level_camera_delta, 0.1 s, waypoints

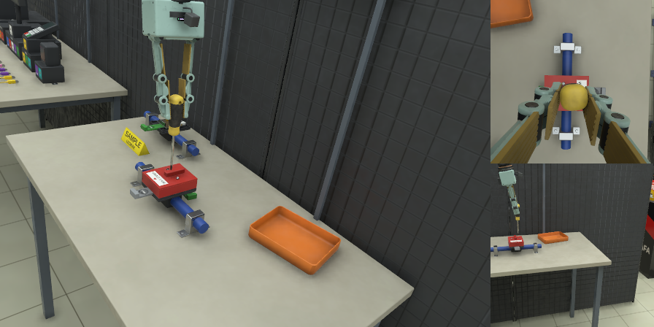R -116 358 906, 11 98 -17, -84 0 -55, 32. Base. Camera 651, 7 47 88, 99 -16 0

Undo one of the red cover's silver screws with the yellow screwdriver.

R500500500500500500468 B500500500
